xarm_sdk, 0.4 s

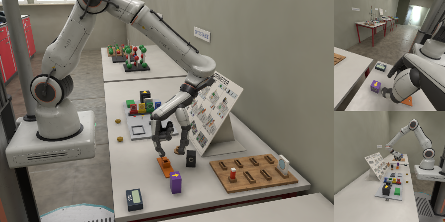R 433 -267 118, -1 -42 -91, -100 2 1, 24, tips 22 35 176, 21 98 178, 9 62 105, -14 57 93, -30 55 85. Base. Camera 245 -1022 592, 21 89 -40, 97 -23 -1
arm.set_servo_cartesian([433.5, -267.2, 117.5, 179.6, -24.5, -90.8])
arm.set_gripper_position(150)
arm.move_thumb(21.7, 34.8, 176.5)
arm.move_index(21.5, 98.5, 178.3)
arm.move_middle(8.8, 61.9, 105.2)
arm.move_ring(-14.2, 57.4, 93.3)
arm.move_little(-30.1, 55.2, 84.6)
base.move(0.0, 0.0, 0.0)

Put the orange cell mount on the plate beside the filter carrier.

arm.set_servo_cartesian([432.5, -195.6, 84.3, 179.5, -2.2, -86.9])
arm.set_gripper_position(145)
arm.move_thumb(21.7, 34.9, 176.5)
arm.move_index(21.0, 97.0, 178.1)
arm.move_middle(8.7, 62.1, 105.6)
arm.move_ring(-14.6, 57.6, 92.7)
arm.move_little(-30.4, 55.0, 84.8)
base.move(0.0, -0.1, 0.0)
